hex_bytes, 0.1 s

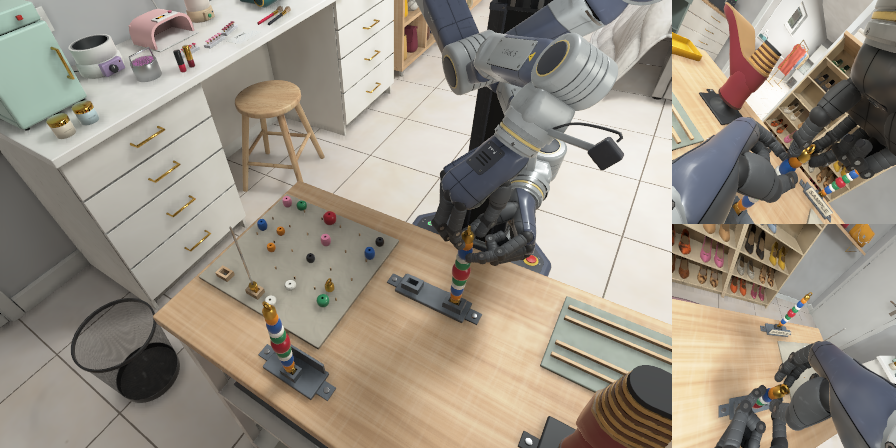R 148 459 419, 0 100 0, -95 0 -32, 23, tips 15 28 124, 24 66 126, 6 66 125, -10 40 66, -21 39 59. L 152 497 421, -93 18 -32, -32 0 95, 6, tips 16 -33 124, 16 -62 125, 7 -45 63, -10 -43 56, -22 -41 51. Base. Camera 652, -7 71 70, 100 9 0

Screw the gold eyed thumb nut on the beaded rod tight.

7FD7FB8058057FE5C8C3F800800800800800800800800800800800800800800800800800800800800800FFF800800800800800800800800800800800800800800800800800800
